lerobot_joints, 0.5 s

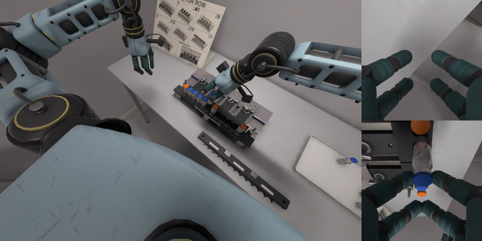R joints 108 19 -104 103 -77 51 94, 425 93 185, 9 45 -89, -98 21 0, 15, tips 18 -14 131, 19 17 131, -19 6 127, -19 -6 127. L joints 81 86 -70 119 -85 100 -120, 387 368 195, 0 0 -100, -89 -46 0, 20, tips 19 18 131, 19 -18 131, -19 -18 131, -19 18 131. Torso joints 691. Base. Camera 107 33 550, 38 23 -90, 52 -86 0
{"right_j1.pos": 107.9, "right_j2.pos": 18.9, "right_j3.pos": -104.1, "right_j4.pos": 103.3, "right_j5.pos": -76.7, "right_j6.pos": 51.1, "right_j7.pos": 93.6, "right_grip.pos": 14, "right_thumb_x.pos": 18.5, "right_thumb_y.pos": -14.5, "right_thumb_z.pos": 130.6, "right_index_x.pos": 18.6, "right_index_y.pos": 17.0, "right_index_z.pos": 130.9, "right_middle_x.pos": -18.6, "right_middle_y.pos": 6.0, "right_middle_z.pos": 127.0, "right_ring_x.pos": -18.6, "right_ring_y.pos": -6.0, "right_ring_z.pos": 127.1, "left_j1.pos": 80.7, "left_j2.pos": 85.8, "left_j3.pos": -69.6, "left_j4.pos": 118.7, "left_j5.pos": -85.4, "left_j6.pos": 99.8, "left_j7.pos": -119.6, "left_grip.pos": 18, "left_thumb_x.pos": 18.5, "left_thumb_y.pos": 18.0, "left_thumb_z.pos": 131.3, "left_index_x.pos": 18.6, "left_index_y.pos": -18.1, "left_index_z.pos": 130.8, "left_middle_x.pos": -18.6, "left_middle_y.pos": -17.8, "left_middle_z.pos": 131.0, "left_ring_x.pos": -18.6, "left_ring_y.pos": 17.9, "left_ring_z.pos": 130.9, "t1.pos": 690.8, "forward.pos": 0.0, "left.pos": 0.0, "turn_left.pos": 0.0}

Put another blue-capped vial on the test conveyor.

{"right_j1.pos": 105.0, "right_j2.pos": 18.2, "right_j3.pos": -107.5, "right_j4.pos": 103.8, "right_j5.pos": -81.3, "right_j6.pos": 47.1, "right_j7.pos": 95.1, "right_grip.pos": 1, "right_thumb_x.pos": 18.5, "right_thumb_y.pos": -3.3, "right_thumb_z.pos": 126.4, "right_index_x.pos": 18.6, "right_index_y.pos": -2.6, "right_index_z.pos": 122.0, "right_middle_x.pos": -18.6, "right_middle_y.pos": 1.0, "right_middle_z.pos": 124.0, "right_ring_x.pos": -18.6, "right_ring_y.pos": 0.9, "right_ring_z.pos": 124.0, "left_j1.pos": 80.7, "left_j2.pos": 85.8, "left_j3.pos": -69.6, "left_j4.pos": 118.7, "left_j5.pos": -85.4, "left_j6.pos": 99.8, "left_j7.pos": -119.6, "left_grip.pos": 18, "left_thumb_x.pos": 18.5, "left_thumb_y.pos": 17.9, "left_thumb_z.pos": 131.3, "left_index_x.pos": 18.6, "left_index_y.pos": -17.6, "left_index_z.pos": 131.6, "left_middle_x.pos": -18.6, "left_middle_y.pos": -17.6, "left_middle_z.pos": 131.1, "left_ring_x.pos": -18.6, "left_ring_y.pos": 17.6, "left_ring_z.pos": 131.1, "t1.pos": 690.8, "forward.pos": 0.0, "left.pos": 0.1, "turn_left.pos": 0.0}
